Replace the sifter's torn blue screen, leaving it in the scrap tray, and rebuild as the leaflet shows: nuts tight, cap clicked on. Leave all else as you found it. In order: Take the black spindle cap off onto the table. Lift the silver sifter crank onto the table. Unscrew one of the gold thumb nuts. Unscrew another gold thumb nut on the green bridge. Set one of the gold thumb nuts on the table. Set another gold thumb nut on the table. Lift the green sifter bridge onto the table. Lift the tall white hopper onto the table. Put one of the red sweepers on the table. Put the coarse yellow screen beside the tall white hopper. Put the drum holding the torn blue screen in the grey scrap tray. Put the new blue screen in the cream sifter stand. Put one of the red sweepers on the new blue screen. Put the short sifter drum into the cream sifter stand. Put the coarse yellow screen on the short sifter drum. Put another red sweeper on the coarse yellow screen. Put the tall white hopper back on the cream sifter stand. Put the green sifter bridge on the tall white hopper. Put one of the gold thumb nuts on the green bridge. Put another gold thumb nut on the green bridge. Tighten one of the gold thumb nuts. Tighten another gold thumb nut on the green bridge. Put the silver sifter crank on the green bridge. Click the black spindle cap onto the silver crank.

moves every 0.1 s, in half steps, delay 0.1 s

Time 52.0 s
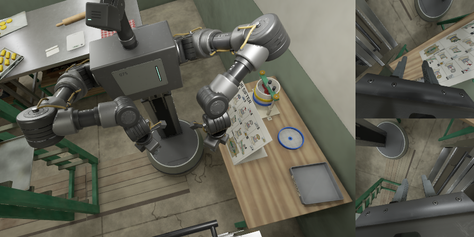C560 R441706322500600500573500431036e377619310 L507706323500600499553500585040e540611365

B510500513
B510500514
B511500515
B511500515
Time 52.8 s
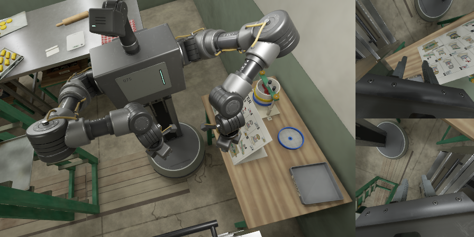C560 R452706315500600500578500438036e389619299 L518706322500600499546500589040e547611367

B509500512
B509500512
R496504499 B508500511
B507500509
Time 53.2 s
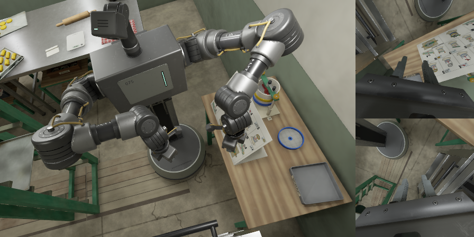C560 R457706313500600500580500440036e395619294 L522706322500600500543500590040e550611368

B505500507
B505500505
B504500503
B503500501
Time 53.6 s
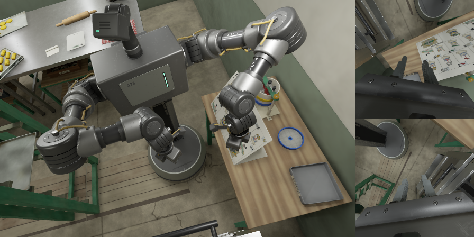C560 R460706312500600500582500443036e399619291 L526706323500600500540500592040e552611369

hold
hold
hold
R496502501 L496502501 B500500500
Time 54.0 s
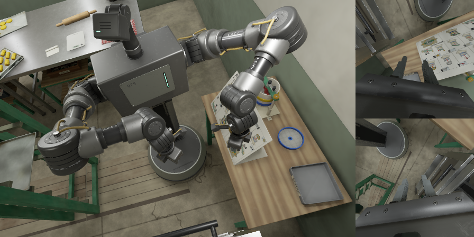C560 R461706311500600500582500443036e400619290 L526706323500600500540500592040e553611369

hold
hold
hold
hold
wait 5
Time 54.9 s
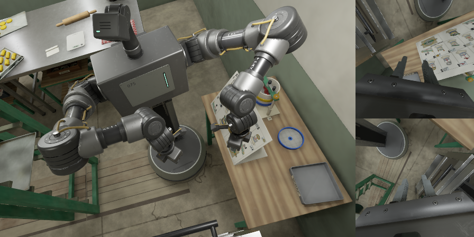C560 R461706312500600500582500443036e400619290 L526706323500600500540500592040e553611369

R496502501 L496502501
hold
hold
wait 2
B500500498
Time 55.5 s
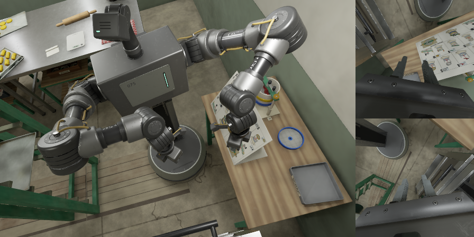C560 R461706312500600500582500443036e400619290 L526706323500600499540500592040e553611369

B500500487
B500500469
L495500497 B501500451
R491502498 B504500439
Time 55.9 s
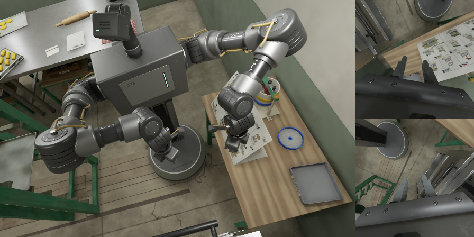C560 R457706312500600500580500440036e397619292 L523706321500600499543500590040e551611367

L491500498 B508501436
B511502443
B507502465
L507510483 B503502496
